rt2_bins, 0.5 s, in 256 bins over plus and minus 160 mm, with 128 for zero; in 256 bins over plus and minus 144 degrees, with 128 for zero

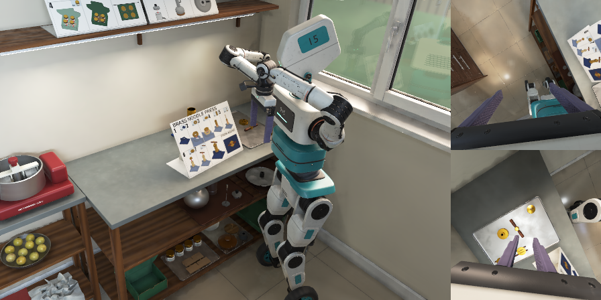R 4 -565 229, 1 0 -100, 27 96 0, 38. L 333 167 452, 0 0 -100, 0 -100 0, 128. Base. Camera 956 1436 1222, -30 -80 -52, -94 33 5

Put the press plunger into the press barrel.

0 66 155 104 128 128 129 180 128 128 128 128 128 128 0 128 128 128
